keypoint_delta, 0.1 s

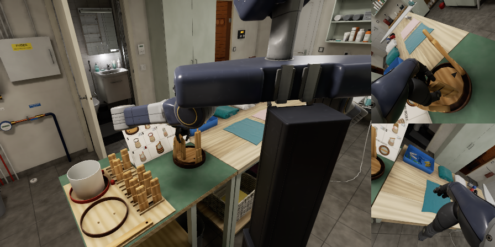R 393 413 1020, 0 100 0, -38 0 92, 96, tips 15 -12 123, 21 106 124, 4 106 125, -13 107 122, -28 104 102. L -37 609 1007, 0 100 0, -89 0 -46, 14, tips 15 -26 124, 15 -68 126, 6 -43 74, -10 -40 66, -22 -40 59. Base. Camera 1645, -2 45 89, 100 4 0

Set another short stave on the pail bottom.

R500500500 L500500501504500501496500497t500497500i499504500m500500500l500500500 B500500500
